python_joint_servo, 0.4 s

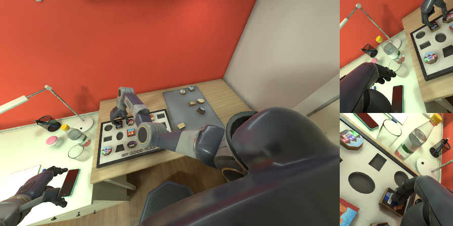R joints -26 61 47 30 -10 -74 -76, 611 24 46, -3 -10 -99, 26 96 -11, 44, tips 15 15 125, 24 75 124, 6 75 124, -10 40 66, -21 39 59. L joints 106 62 -99 141 46 -75 33, 327 273 187, 1 -1 -100, -100 0 -1, 96, tips 15 12 123, 21 -106 124, 4 -106 125, -13 -107 122, -28 -104 102. Torso joints 638. Base. Head -31 52. Camera 92 -36 673, 53 -31 -79, -51 -86 0
right.servo_j([-0.462, 1.072, 0.818, 0.519, -0.174, -1.291, -1.322])
right.gripper.move(0.044)
right.move_thumb(0.015, 0.015, 0.125)
right.move_index(0.024, 0.075, 0.124)
right.move_middle(0.006, 0.075, 0.124)
right.move_ring(-0.010, 0.040, 0.066)
right.move_little(-0.021, 0.039, 0.059)
left.servo_j([1.856, 1.085, -1.723, 2.462, 0.796, -1.302, 0.579])
left.gripper.move(0.096)
left.move_thumb(0.015, 0.012, 0.123)
left.move_index(0.021, -0.106, 0.124)
left.move_middle(0.004, -0.106, 0.125)
left.move_ring(-0.013, -0.107, 0.122)
left.move_little(-0.028, -0.104, 0.102)
torso.move(0.638)
base.move(0.000, 0.000, 0.000)
head.move(-0.534, 0.906)

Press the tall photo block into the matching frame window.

right.servo_j([-0.540, 1.038, 0.867, 0.720, -0.234, -1.379, -1.256])
right.gripper.move(0.076)
right.move_thumb(0.015, 0.005, 0.125)
right.move_index(0.023, 0.094, 0.126)
right.move_middle(0.006, 0.094, 0.126)
right.move_little(-0.021, 0.039, 0.060)
left.servo_j([1.863, 1.088, -1.720, 2.470, 0.801, -1.304, 0.579])
